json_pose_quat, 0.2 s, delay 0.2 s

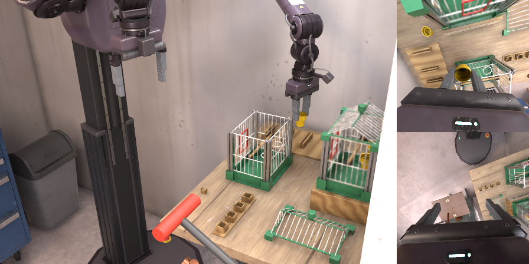R 405 -182 479, 0 0 -100, 0 100 0, 110. L 475 370 223, 1 0 -100, -4 -100 0, 39. Base. Camera 1231 -745 863, -66 59 -47, 68 73 -4
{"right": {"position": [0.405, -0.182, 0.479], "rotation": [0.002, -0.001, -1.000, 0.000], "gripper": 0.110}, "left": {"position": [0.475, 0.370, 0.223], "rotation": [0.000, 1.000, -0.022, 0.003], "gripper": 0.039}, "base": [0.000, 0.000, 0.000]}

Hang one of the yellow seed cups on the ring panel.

{"right": {"rotation": [0.002, -0.001, -1.000, 0.001]}, "left": {"position": [0.417, 0.346, 0.243], "rotation": [-0.002, 0.995, 0.103, 0.001], "gripper": 0.033}}
